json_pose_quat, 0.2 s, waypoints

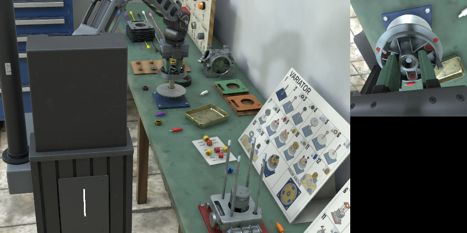R 388 -357 141, 6 1 -100, 5 -100 0, 32. Base. Camera -1316 40 946, 84 -21 -50, -21 -98 6
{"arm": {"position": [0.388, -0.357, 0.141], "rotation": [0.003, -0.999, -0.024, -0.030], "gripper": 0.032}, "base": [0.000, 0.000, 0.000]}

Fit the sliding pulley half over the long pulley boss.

{"arm": {"position": [0.388, -0.357, 0.137], "rotation": [0.003, -0.999, -0.021, -0.032], "gripper": 0.001}}
